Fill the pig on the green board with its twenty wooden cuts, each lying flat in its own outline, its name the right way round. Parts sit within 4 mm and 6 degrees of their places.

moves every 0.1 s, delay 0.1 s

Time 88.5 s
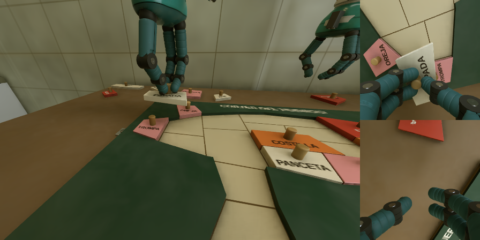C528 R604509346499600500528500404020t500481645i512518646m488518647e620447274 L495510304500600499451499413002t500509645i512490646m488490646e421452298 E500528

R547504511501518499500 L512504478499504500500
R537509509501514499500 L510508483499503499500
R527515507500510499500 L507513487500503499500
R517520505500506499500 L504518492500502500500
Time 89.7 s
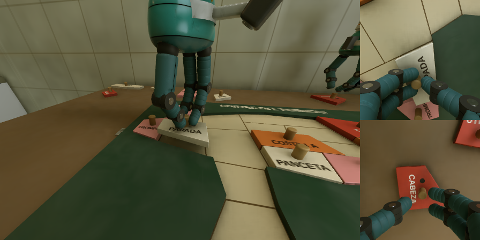C528 R630520352500600500496500400019t500482645i512518646m488518647e617456279 L502520292500600499444499417002t500509645i512490647m488490646e428457300 E500528

R500510500t500505500i500496500m500495500 L500504500
R500507500t500505500i500496500m500495500 L500505500
R500504500i500496500m500495500 L500507500
Rt500505500i500496500m500495500 L499507499
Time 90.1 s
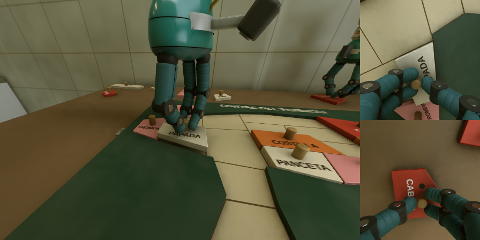C528 R630525352500600500496500400007t500488645i512513646m488512647e617457280 L501522292500600499444499417002t500509645i512490647m488490646e427458300 E500528

Rt500499500i500496500m500494500 L498505499
Rt500501500i500499500m500499500
Rt500504498i500498499m500497498 L500501500
Rm500499499
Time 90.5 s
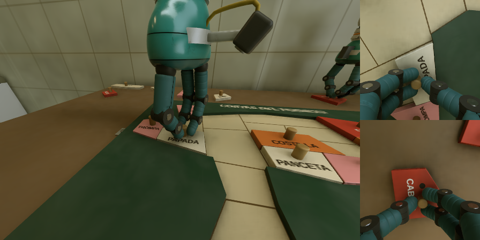C528 R630525352500600500496500400003t500488646i512511647m488508647e617457280 L501524292500600499444499417002t500509645i512490646m488490646e427460300 E500528

Rt500506498i500497499m500497499
R500498500 Li500502499
R500487500m500497499 Lt500500499i500500499m500500499
R499475500500499500500 Lt500506500i500495500m500495500
R492472497501494500500 Lt500509500i500492500m500492500
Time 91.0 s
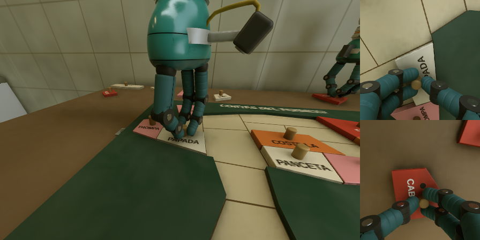C528 R630523352500600500496500400001t500491645i512511647m488508647e617456279 L501524292500600499444499417002t500509645i512490646m488490646e427460300 E500528

R483475494500488500500 Lt500509501i500492501m500492501
R472481490500481500500
R462486487500474501500 L500498500i500498500
R454491484500468501500 L499487500m500499500e500488499
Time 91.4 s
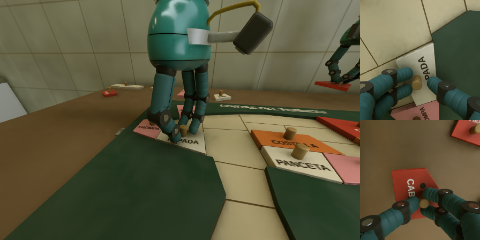C528 R623512349500600501513501401001t500491645i512512647m488508647e620450275 L501524292500600499444499417018t500518646i512482647m488482646e427460300 E500528

R448495481499464500500t500503499i500495498 L498475501
R446496480499463500500 L494473507500501500500
R446498481500463501500 L487477515500502500500
R446498481500463501500 L477484526500503500500
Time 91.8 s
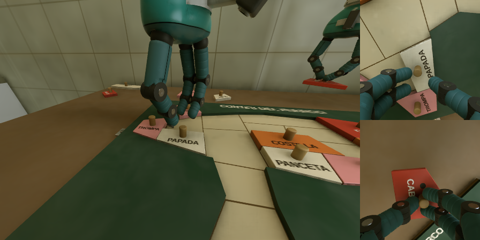C528 R601509341500600500562500421001t500491646i512511647m488508647e623446271 L500516293500600499443499418020t500519646i512482646m488482647e425454300 E500528

R446498481499463501500e494494506 L470491533500504500500
R445498481499463500500 L463495541500505500500
R446499481500463500500 L459496545500505501500
R446500481500463501500 L457496547500505501500
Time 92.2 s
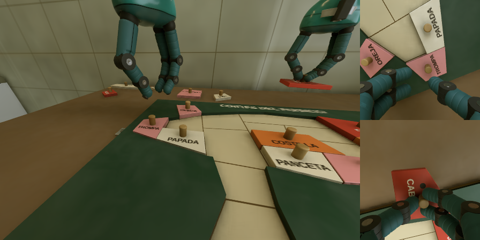C528 R577508333500600501595500467001t500491646i512511647m488507647e621444273 L487510307500600499438500421020t500519646i512482646m488482647e413452296 E500528

R446500480499462501500 L457498548500506500500
R446501480499462500500 L457499547501506500500e483499491
R446501481500463500500 L458500547501506501500
R446502481500463501500e472500523 L458500548500506501500
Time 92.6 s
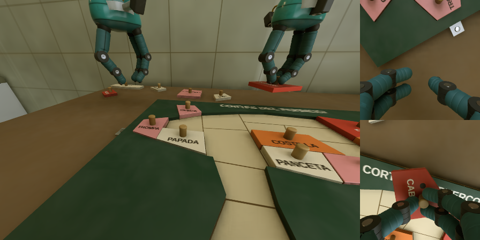C528 R553509324500600500597500525001t500491646i512511647m488507647e613445281 L469509328501600499432500427020t500519646i512482646m488482647e403453291 E500528

R447503481500463501500e469501523 L458503546500506500500
R446502481500463500500e466501523 L457503547501506500500
R447502481500464500500 L458503546501506500500
R451504482500466500500 L462505542500505501500
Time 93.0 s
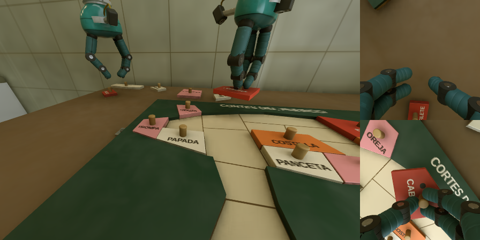C528 R529509315500600501568500574001t500491646i512511647m488507647e599445291 L450509349501600499426500433020t500519646i512482646m488482647e403454291 E500528

R457504484500470501500 L467506538501504501500
R466508488500477501500 L475511530501504501500
R475513491500483500500i500497499 L482516522501503500500
R485517494500489500500 L490519514501502500500
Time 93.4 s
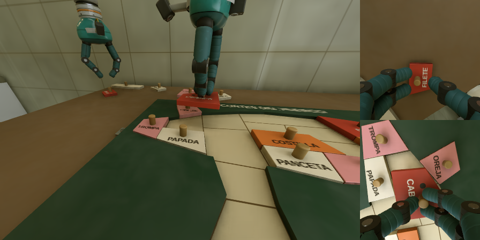C528 R510512308499600501528499596001t500491646i512511647m488507647e584448298 L434512365501600499422500438020t500519646i512482646m488482647e411457295 E500528

R492517497500494501500 L495519508
R497511499 L499513503
hold
L500500500
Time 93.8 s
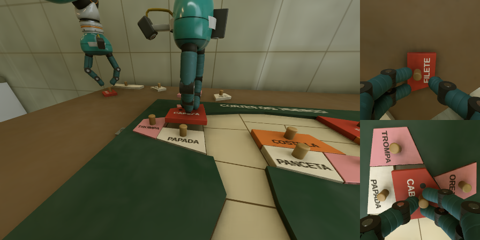C528 R505518306499600501517499598001t500491646i512511647m488507647e579452300 L431520370501600499421500439020t500519646i512482646m488482647e415461297 E500528

hold
L500501500t500495500i500504500m500504500
R501502500500502500500 L501505501t500494499m500505500
R501503499500503500500 L500510501i500504500
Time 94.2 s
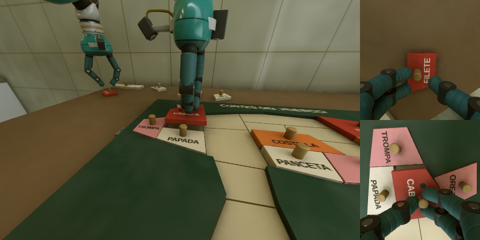C528 R505518306499600501518499598001t500491646i512511647m488507647e580452300 L431520370501600500421500439019t500519646i512483646m488482647e414462297 E500528

R500504499 L500512501t500494500i500505500m500505500
R500504500 L500510500m500505500
R500505500 L500506500t500496500i500505500m500505500
R500507500 L500503500t500495500i500505500m500505500
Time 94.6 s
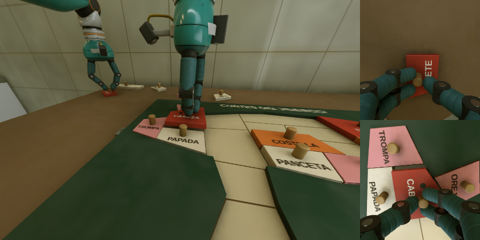C528 R506520306499600501520499598001t500491646i512511647m488507647e580453300 L431524370501600500421500439006t500511646i512488646m488488647e415464297 E500528

R498507500 Lt500498499i500501499m500501499
R496505500 Lt500496498i500502499m500502499
R497503500
Lt500495498i500503499m500504499
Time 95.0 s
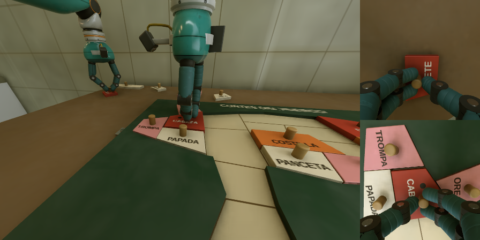C528 R505522306499600501520499598001t500491646i512511647m488507647e579454301 L431525370501600500421500439003t500510646i512490646m488490647e415464297 E500528

hold
hold
R499500500t500502499i500498499m500499499 L500487500
Rt500500501i500499500m500499500 L501474500
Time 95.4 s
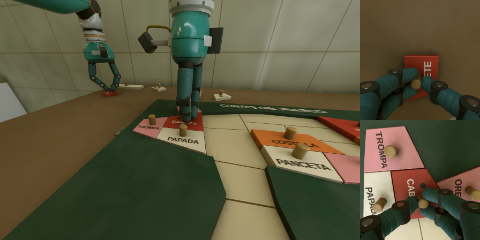C528 R505523306499600501520499598001t500491646i512511647m488507647e579455301 L431525370501600500421500439002t500509645i512490646m488491647e415464297 E500528

Rt500498500i500502500m500502500 L507471496500499500500e498482499
Rt500497500i500503500m500503500 L514476491500498500500e494483498
Rt500496499i500505500m500505500 L523481486500497500500
R500498500t500492500i500508500m500511500 L531488481499495500500
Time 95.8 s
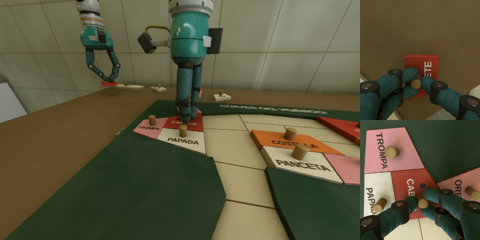C528 R504523306499600501520499598005t500489646i512513647m488508647e578455300 L434514368501600500421500438001t500509645i512490646m488491647e413458296 E500528

R500486500t500493500i500506500m500511500 L538491477500494500500
R502475500500501499500i500502500m500506500e501483498 L543495474500494500500
R510473501500503499500e509481495 L544497472500494500500
R520476503499506500500e519485492 L544497472500493500500
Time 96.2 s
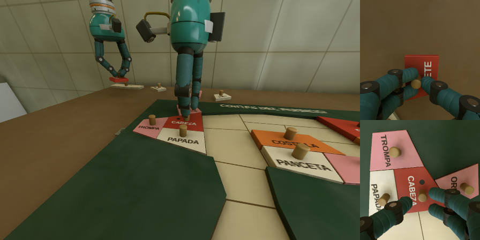C528 R505517306499600501521499598020t500481646i512519647m488519647e579451300 L450510358500600500427500432001t500509645i512490646m488491647e411456295 E500528

R532484506499510500500 L545497473500493500500
R544493507500514500500 L546499472499493499500
R553496508500517500500 L545498472499493499500e515496505
R559497509499519500500 L544498472500494500500e519494506
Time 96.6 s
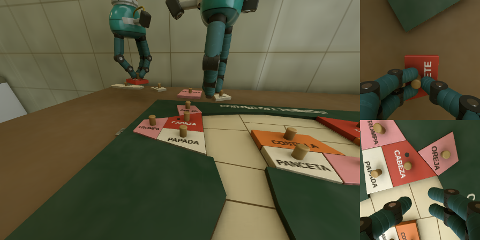C528 R518510308499600501535500594020t500481646i512518647m488518647e591447295 L470509346500600500434500425001t500509645i512490646m488491647e414455296 E500528

R562497510499520500500 L545499472500494500500e521497506
R562497510500520500500 L545499472499493500500e526499507
R562497509500519499500 L545499472499493500500e527499506
R562498509499519499500 L544500473500493499500e529498505
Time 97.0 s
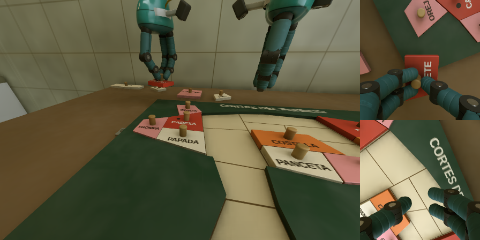C528 R545508313499600500561500579020t500481646i512518647m488518647e613445281 L490509333499600499442499418001t500509645i512490646m488491647e424453299 E500528

R562499510500520500500 L544501472500493499500
R562499510500520500500 L544500472500494500500
R562500510500519499500 L545501472500494500500
R562500510500519499500 L545501472500493499500
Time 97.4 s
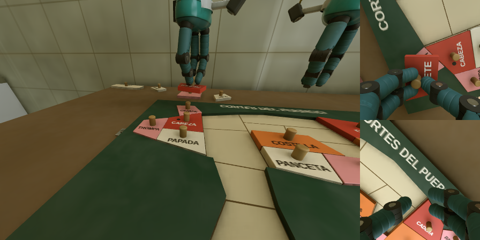C528 R573508317499600500582501557020t500481646i512518647m488518647e626445265 L509509321499600500451499413001t500509645i512490646m488491647e438453301 E500528

R562501510500520499500 L544501472500493499500
R562501510500520499500 L544501472500494500500e541496495
R562502509500519499500 L544502472499494500500
R562502509500519499500 L544502472500493500500
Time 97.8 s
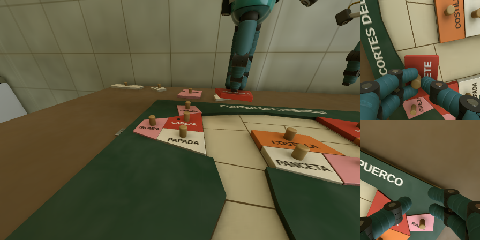C528 R600508322499600500595501530020t500481646i512518647m488518647e632445255 L529510308499600500460499408001t500509645i512490646m488491647e455452300 E500528

R562502510500519499500e502500494 L544502472500493499500
R561503509500519499500 L544503472500494499500
R556503509500518499500 L540503474500494500500
R550505508500516499500 L536503477500495500500
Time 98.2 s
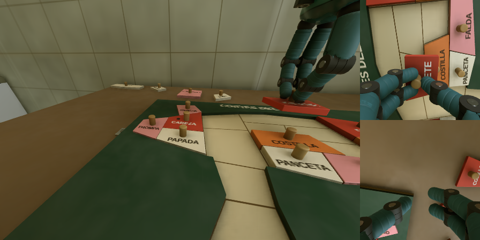C528 R628509326499600499600501501020t500481646i512518647m488518647e633445252 L549511296500600499470499405001t500509645i512490646m488491647e474453295 E500528

R539510506501513499500 L528508482500496499500
R528516505501509499500 L520514487500497499500t500497500i500504499
R517520503500505499500 L512518492500498500500e513506492
R509521502500503499500 L506518496
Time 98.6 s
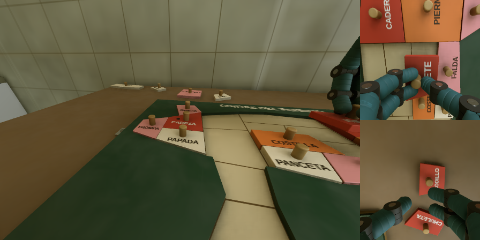C528 R646513329500600500598500481020t500481646i512518647m488518647e632448256 L562514288500600499476499403002t500509645i512490646m488491647e487455288 E500528

R504513501 L503511498
R500504500 Lt500496498i500503499
hold
L499500500
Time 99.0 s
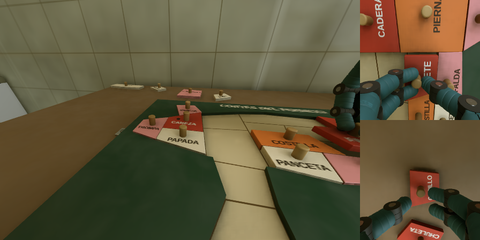C528 R648519329500600500598500478020t500481646i512518647m488518647e632451257 L564519287499600499477499403002t500509646i512490647m488491647e489457287 E500528

R500502501t500505500i500496500m500496500
R500506503t500506500i500495500m500495500 L500501501
R500511504i500495500m500495500 L501502501
R500512503t500506500i500495500m500495500 L501503501
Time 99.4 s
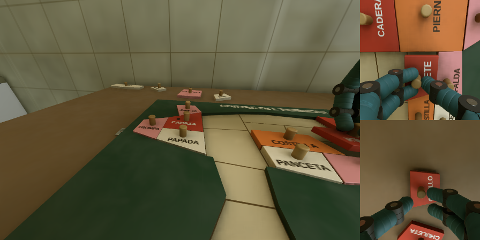C528 R648520329500600500598500478014t500484646i512516647m488516647e632451258 L563520287500600499477499403001t500509646i512490647m488491647e489457287 E500528

R500510501t500506500i500495500m500495500 L500503500
R500507500t500506500i500495500m500495500e499498502 L500505499
R500504500i500495500m500495500e499499502 L500508499
Rt500503498i500498499m500498499e500500501 L499507499
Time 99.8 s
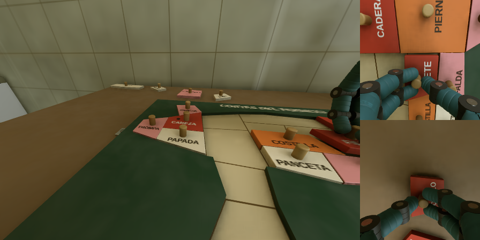C528 R648525330500600500598500478003t500490646i512511647m488511647e631452260 L564521287500600499477499403001t500509646i512490647m488491647e489458287 E500528

Rt500504497i500498498m500498498 L499505498
Ri500498498m500498498 L500504498500499500500
Rt500504498
hold
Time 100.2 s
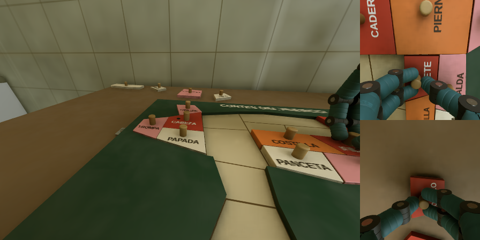C528 R648525330500600500598500478002t500491645i512510646m488511646e631452260 L563523287500600499477499403001t500509646i512490647m488491647e489459287 E500528

hold
R500487500 Lt500497498i500502499m500502499
R499474501 Lt500503499i500498499m500498499
R492471504500498500500 L500500500t500508500i500494500m500493500
